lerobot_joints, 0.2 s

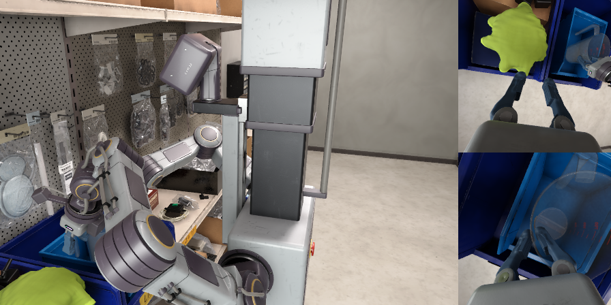R joints 125 11 62 90 53 -11 133, 485 -34 185, 44 18 -88, 61 -78 14, 3. L joints 156 42 65 106 76 -33 154, 389 199 345, 43 -16 -89, -7 -99 14, 28. Torso joints 666. Base. Camera -91 741 768, 25 -91 -33, -96 -27 1
{"right_j1.pos": 125.3, "right_j2.pos": 11.0, "right_j3.pos": 62.1, "right_j4.pos": 89.8, "right_j5.pos": 53.4, "right_j6.pos": -10.8, "right_j7.pos": 133.3, "right_grip.pos": 4, "left_j1.pos": 155.9, "left_j2.pos": 41.7, "left_j3.pos": 65.0, "left_j4.pos": 106.2, "left_j5.pos": 76.3, "left_j6.pos": -33.1, "left_j7.pos": 153.8, "left_grip.pos": 39, "t1.pos": 665.8, "forward.pos": 0.0, "left.pos": 0.0, "turn_left.pos": 0.0}

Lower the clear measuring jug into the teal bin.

{"right_j1.pos": 120.6, "right_j2.pos": 10.8, "right_j3.pos": 60.0, "right_j4.pos": 91.7, "right_j5.pos": 50.5, "right_j6.pos": -4.7, "right_j7.pos": 134.0, "right_grip.pos": 0, "left_j1.pos": 155.9, "left_j2.pos": 41.6, "left_j3.pos": 65.0, "left_j4.pos": 106.1, "left_j5.pos": 76.3, "left_j6.pos": -33.1, "left_j7.pos": 153.8, "left_grip.pos": 39, "t1.pos": 665.9, "forward.pos": 0.0, "left.pos": 0.0, "turn_left.pos": 0.0}
